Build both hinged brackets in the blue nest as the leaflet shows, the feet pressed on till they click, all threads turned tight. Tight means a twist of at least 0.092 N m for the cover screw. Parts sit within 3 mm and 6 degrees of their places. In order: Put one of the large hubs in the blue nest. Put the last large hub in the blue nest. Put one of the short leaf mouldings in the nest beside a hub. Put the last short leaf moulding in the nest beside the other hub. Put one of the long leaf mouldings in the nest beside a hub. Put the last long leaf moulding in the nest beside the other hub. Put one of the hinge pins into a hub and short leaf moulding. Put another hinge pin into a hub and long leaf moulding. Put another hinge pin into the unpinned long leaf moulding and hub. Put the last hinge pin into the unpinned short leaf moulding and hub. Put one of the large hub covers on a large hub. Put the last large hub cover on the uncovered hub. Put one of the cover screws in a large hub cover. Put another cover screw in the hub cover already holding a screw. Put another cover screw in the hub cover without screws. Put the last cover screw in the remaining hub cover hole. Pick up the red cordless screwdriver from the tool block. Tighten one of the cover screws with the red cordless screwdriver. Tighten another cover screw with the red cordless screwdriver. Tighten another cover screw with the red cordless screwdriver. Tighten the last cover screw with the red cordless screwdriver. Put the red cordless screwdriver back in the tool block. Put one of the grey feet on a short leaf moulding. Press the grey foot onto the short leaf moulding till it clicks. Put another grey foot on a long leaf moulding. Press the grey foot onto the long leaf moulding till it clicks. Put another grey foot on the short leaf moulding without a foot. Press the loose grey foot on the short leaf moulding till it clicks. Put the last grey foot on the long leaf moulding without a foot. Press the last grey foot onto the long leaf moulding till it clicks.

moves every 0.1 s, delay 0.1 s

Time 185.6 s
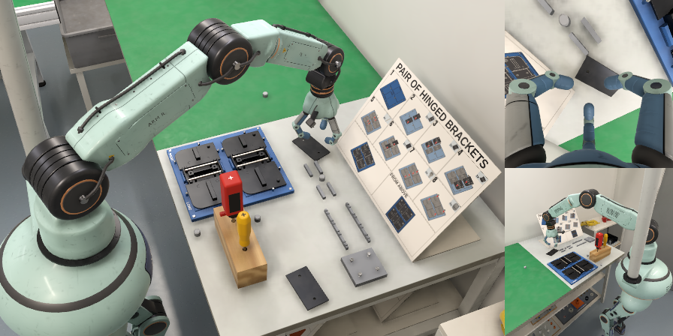C549 R545771514504600494439507579049t500467634i528516634m472516634e483667468

hold
hold
hold
Rt500508500i497498502m503498502
Rt500505503
Rt500505503i497498502m503498502
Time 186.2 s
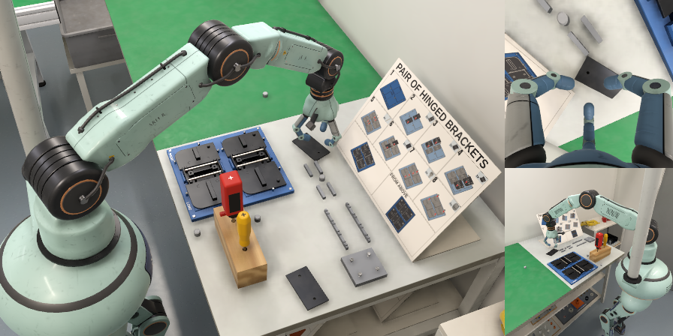C549 R545773514504600495439507579045t500471634i527516635m473516635e484668468

Rt500505503i499499502m501499502
Rt500506502i500500502m500500502
Rt500507501i501501502m499501502
Rt500508499i501501502m498501502
Rt500509498i502501502m498501502
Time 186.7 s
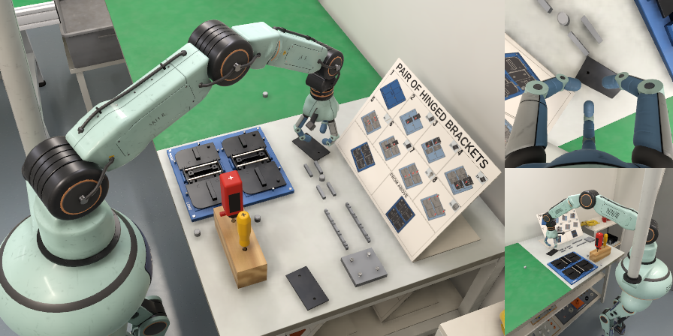C549 R545773514504600495439507579038t500479638i526515638m474515638e484668468

Rt500509498i502501502m498501502
Rt500509498i502501502m498501502
Rt500508498i502501502m498501502
Rt500505499i502501502m498501502
Rt500502501i502501502m498501502
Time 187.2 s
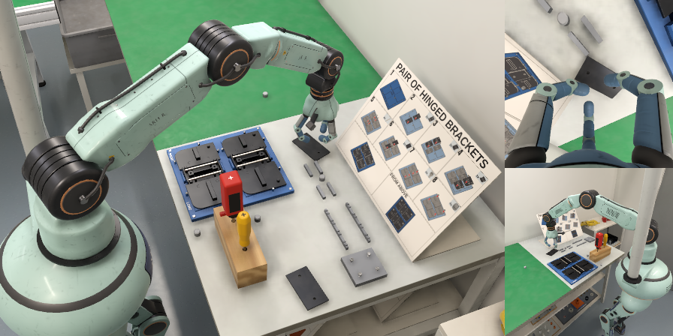C549 R545773514504600495439507579034t500494635i530517642m470517642e484668468

Rt500500502i502501502m498501502
Rt500499503i502502502m498501502
Rt500497505i502502502m498502502
Rt500497505i503502502m497502502
Rt500496505
Rt500495505i503501502m497502502
Rt500495504i503501501m497502501
R499504500t500496503
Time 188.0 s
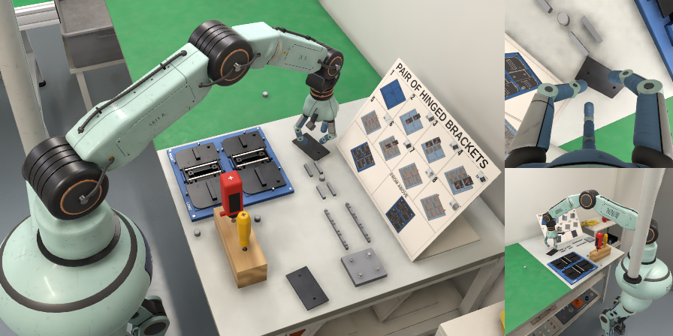C549 R545773514504600495439507579048t500487645i536521646m464521646e484668468

R499511499500500501500
R500516499
R501516498500499501500
R500514499
R500512500
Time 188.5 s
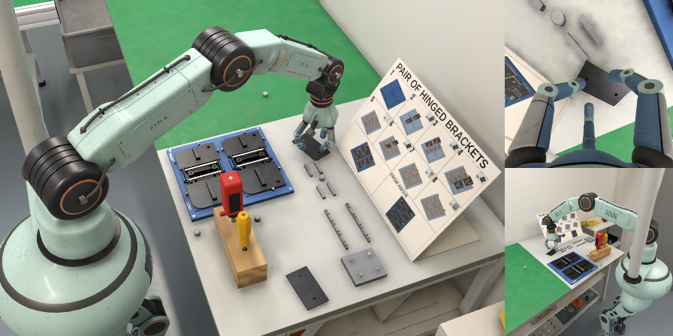C549 R545779513503600495438506578051t500485646i537521646m463522646e485672469

R500508500500500500500
hold
hold
hold
Ri496498501m504498501
hold
